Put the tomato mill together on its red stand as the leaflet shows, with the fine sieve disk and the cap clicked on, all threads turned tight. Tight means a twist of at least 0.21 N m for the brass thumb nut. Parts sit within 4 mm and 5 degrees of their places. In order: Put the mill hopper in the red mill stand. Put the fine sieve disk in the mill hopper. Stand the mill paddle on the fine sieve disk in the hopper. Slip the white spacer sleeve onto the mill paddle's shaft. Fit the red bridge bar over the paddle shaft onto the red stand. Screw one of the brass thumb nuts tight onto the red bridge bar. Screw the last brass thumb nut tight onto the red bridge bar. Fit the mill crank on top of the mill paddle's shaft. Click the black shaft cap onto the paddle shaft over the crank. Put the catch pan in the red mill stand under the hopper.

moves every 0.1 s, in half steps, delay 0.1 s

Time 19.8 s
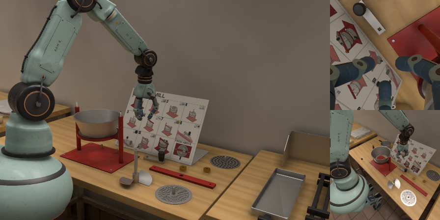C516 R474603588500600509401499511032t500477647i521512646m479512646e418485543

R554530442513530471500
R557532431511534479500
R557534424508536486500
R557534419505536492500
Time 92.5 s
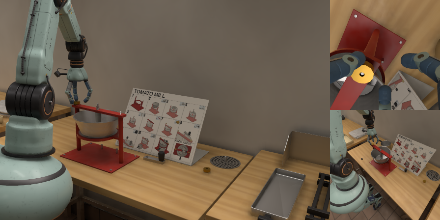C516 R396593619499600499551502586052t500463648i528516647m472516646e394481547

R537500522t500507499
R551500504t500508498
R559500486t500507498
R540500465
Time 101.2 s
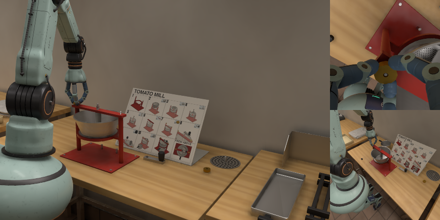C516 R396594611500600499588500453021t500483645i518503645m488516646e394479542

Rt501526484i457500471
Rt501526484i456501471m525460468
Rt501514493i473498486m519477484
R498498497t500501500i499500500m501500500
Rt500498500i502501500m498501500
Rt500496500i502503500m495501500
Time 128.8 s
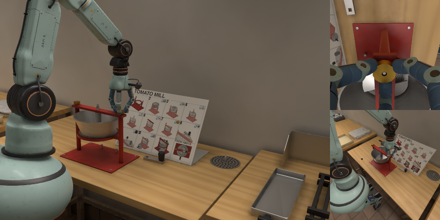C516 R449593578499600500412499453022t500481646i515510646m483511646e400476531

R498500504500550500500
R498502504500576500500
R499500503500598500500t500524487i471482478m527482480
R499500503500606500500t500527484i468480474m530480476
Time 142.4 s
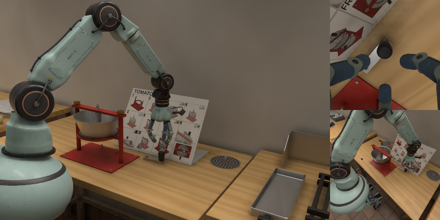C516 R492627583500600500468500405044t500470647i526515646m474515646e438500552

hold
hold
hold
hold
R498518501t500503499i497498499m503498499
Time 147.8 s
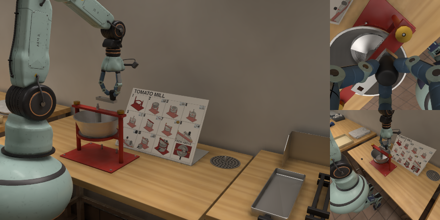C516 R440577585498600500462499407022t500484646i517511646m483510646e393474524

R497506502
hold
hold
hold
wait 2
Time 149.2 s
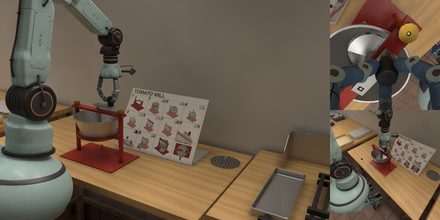C516 R438583586499600499462499407022t500484646i517511646m483510646e395475526

R500510500
R500508500
R500506500i463480470m536481470
hold
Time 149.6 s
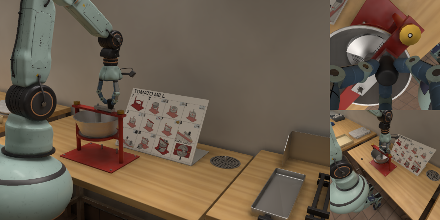C516 R438586586499600499462499407022t500484646i517511646m483510646e396475527

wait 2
Rt500514493i479489488m521489488
Rt500501500i499500500m501500500
Rt500498500i502501500m498501500
Rt500496500i503502500m497502500
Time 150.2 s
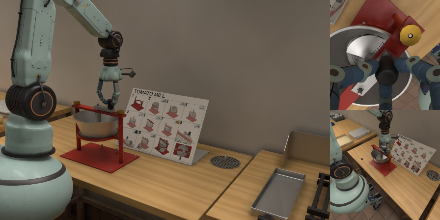C516 R438586586499600500462499407023t500483646i518511646m483511646e396475527

Rt500491500i506503500m494503500
Rt500490500i506503500m493503500
Rt500494500i504502500m496501500
Ri501500500
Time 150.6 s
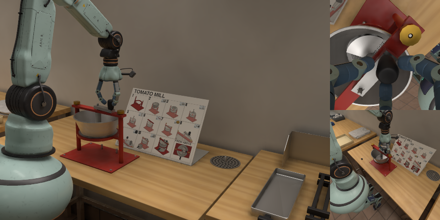C516 R438586586499600500462499407037t500474646i524514647m478514646e396475527

Ri499499500
hold
R500498500
R500492500
R500480500
R500462500
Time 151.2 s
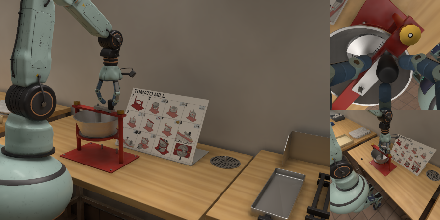C516 R438585586499600500462499407040t500472646i524514647m476514646e395475527

R487456513500494500500
R466466537499482503500
R448482561499472503500
R439502574500466504500
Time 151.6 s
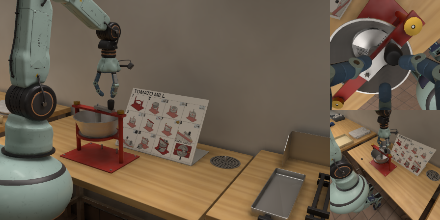C516 R435577589498600500468499405040t500472646i524514647m476514646e394474524

R432512578501464506500
R430516577502466503500
R430518577501466502500
R430520577501470502500
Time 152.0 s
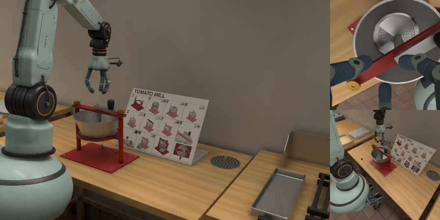C516 R421579606496600499493498400040t500472646i524514647m476514646e397476533

R428522578499472498500
R426524575497476495500
R423530567496478493500
R420536557495480491500
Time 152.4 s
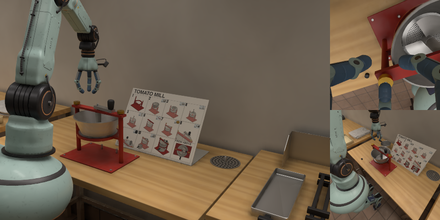C516 R405583622499600496514496401040t500472646i524514647m476514646e396481547

R418548538495476491500
R418560512497472495500
R424566485500468500500
R429568468500466504500
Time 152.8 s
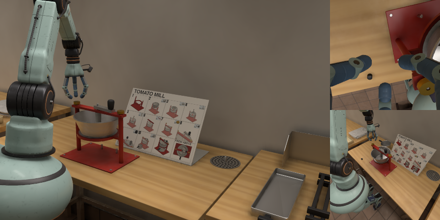C516 R388593630506599492532491406040t500472646i524514647m476514646e391486560

R435568457501464506500
R436570452503464505500
R440570450503466505500
R440570450501464506500
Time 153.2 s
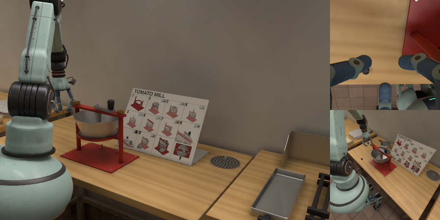C516 R373608622505600494556492417040t500472646i524514647m476514646e386488561

R440570450501464506500
R441568452504466507500
R441568452504466507500
R442566453503466505500
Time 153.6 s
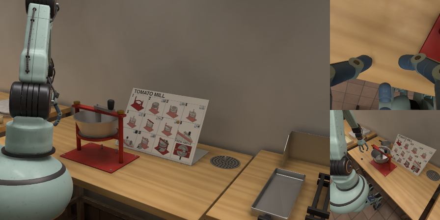C516 R360624611503600497576496435040t500472646i524514647m476514646e380490565

R451554462502472503500
R466538471502482503500
R481522484502490503500
hold
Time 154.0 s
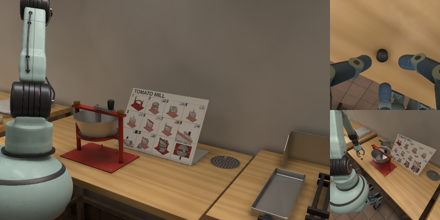C516 R350635603500600500587499451040t500472646i524514647m476514646e372495570

R499502498500498500500
hold
hold
hold
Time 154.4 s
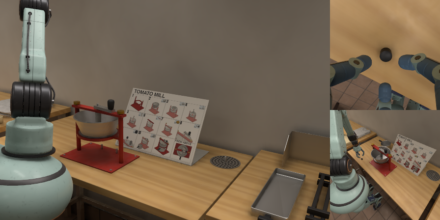C516 R349636602500600500589500454040t500472646i524514647m476514646e371495570

R499520498t500502500i496498499m503498499
R500542496t500512496i484490493m516491494
R501550497t500504499i494496498m505497498
R502546499t500513495i484490492m516491492
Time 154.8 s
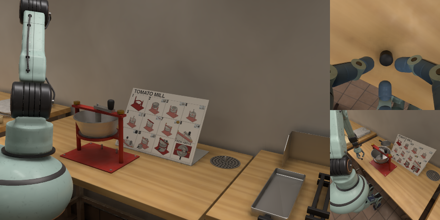C516 R349642601500600500589500454023t500479645i516509644m484510644e370498573

R502534499t500495503i507504504m493504504
R500522500t500495503i508505504
R500510500
hold
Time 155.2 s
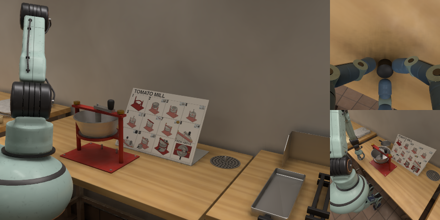C516 R349649601500600500589500454028t500477646i519510646m481511646e368503578

Rt500499500m499501500
R500500500
Rt500506500i496498500m505497500
Rt500505500
Rt500505500i496498500
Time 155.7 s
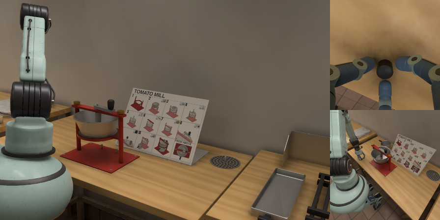C516 R349649601500600500589500454029t500478647i520511647m481511647e368504578

Rt500506500i496497500m505497500
Ri496497500m505497500
Rt500506500i496497500m505497500
Rt500506497i493496497m508495496
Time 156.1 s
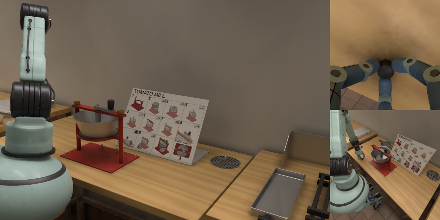C516 R349649601500600500589500454019t500484648i516509647m485509648e368504578

Rt500517490i479488486m522487485
Rt500527482i467481473m533480472
Rt500530480i464480469m536479468
R500498500i465480470
R500484500t500528481m535480469
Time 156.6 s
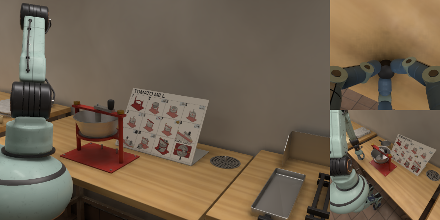C516 R349649601500600500589500454015t500486646i514508646m487508646e368504578

R500468500
R499456498
R499452498
R500460500
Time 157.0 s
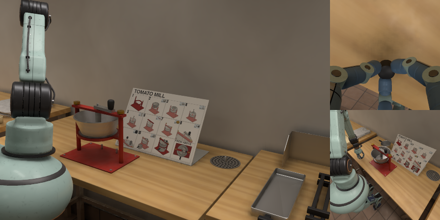C516 R349643601500600500589500454015t500486646i514509646m487508646e370499574

R500472500
R500486500
hold
hold
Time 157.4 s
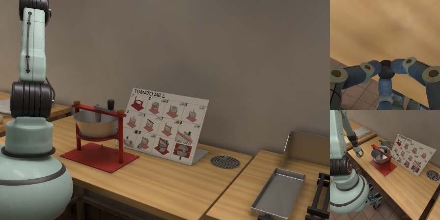C516 R349636601500600500589500454015t500486646i514509646m487508646e371495570

R515482510497502502500
R530462519495504503500
R545442529494506506500
R557430536491508505500
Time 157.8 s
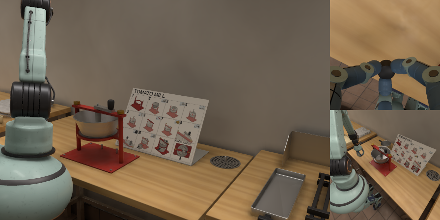C516 R352632603499600498588500452015t500486646i514509646m487508646e375493568

R561422540490508506500
R561420540488508507500
R561422540490508506500
R564422541489508504500
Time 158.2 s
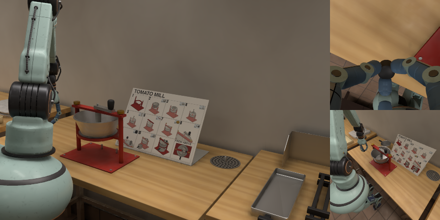C516 R364616611493599491585502447015t500486646i514509646m487508646e385487561

R564420541489510504500
R563420539489508504500
R568424532493506504500
R573428524
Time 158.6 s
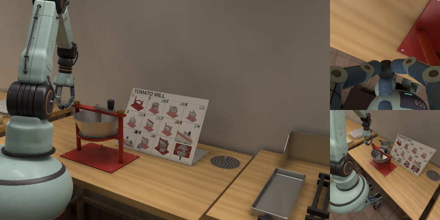C516 R378599619488598484581501442015t500486645i514509646m487508646e391486558

R580434506505500497500
R585446482514494492500
R584464457522488487500
R582482439525484483500t500527482i465479469m536481468
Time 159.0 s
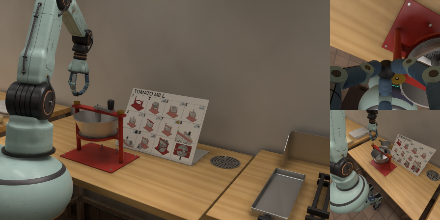C516 R395584621488599488581503442015t500486645i514509646m487508646e396482551

R578492428521484485500
R574496425515486486500
R569498424505492492500
R557502428495496499500
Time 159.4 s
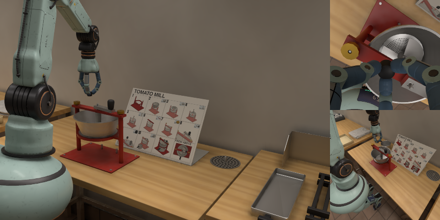C516 R413582607499600504588503452015t500486646i515508646m487508646e395476530

R539512449493498500500i464481469m535480469
R521520473493500500500
R508514490t500525484i466482472m532481472
Rt500519489i472485480m527485480
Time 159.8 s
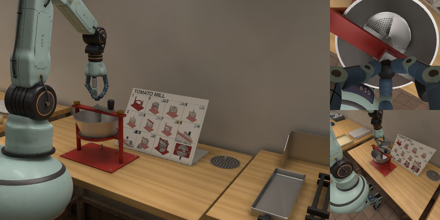C516 R422584595499600501588501453015t500486646i515508646m487508646e394475526

R500500500m526485481
hold
hold
R500500500
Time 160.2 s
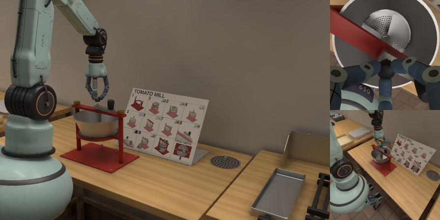C516 R422584595499600500588500453015t500486646i515508646m487508646e394475526

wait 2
R502506499502500499500
R501510497503500498500
R501512497
R500512500
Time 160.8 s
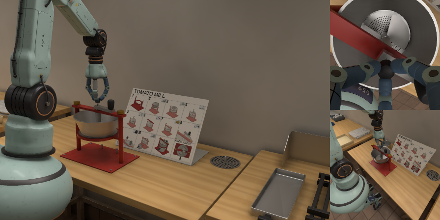C516 R422585595500600501588500453015t500486646i515508646m487508646e394475526

R501514502
R500512500
hold
R500502500
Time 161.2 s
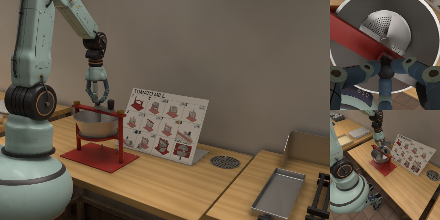C516 R422588594500600501588500453015t500486646i515508646m487508646e395475527

hold
hold
R500504500
R500508500
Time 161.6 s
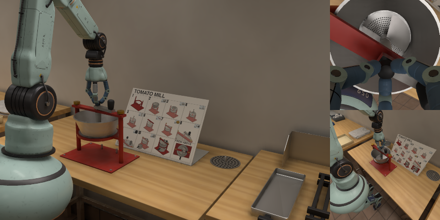C516 R422588594500600501588500453015t500486646i515508646m487508646e395475527

R500510500
R500512500t501522487i469483476m530484477
R500516500t501525485i467482472m533482473
R500518500t501527483i464480469m535481470
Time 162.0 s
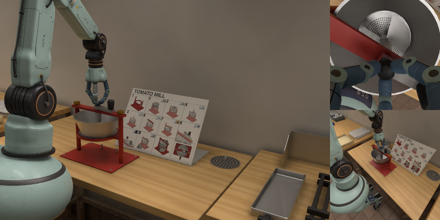C516 R422589595501600502588500453015t500486646i514508646m487508646e395475528

R500520500t500528481i466480471m535480470
R500522500
R500526500
R500528500
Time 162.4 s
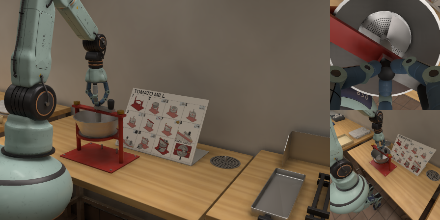C516 R422590595501600502588500453014t500486645i514508645m487508646e395475528

R500528500
hold
hold
R500516500
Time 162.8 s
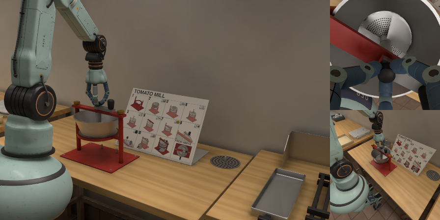C516 R422591595501600502588500453014t500487644i514507645m487508645e395475529

R500510500
R500506500
R500500500
R500496500
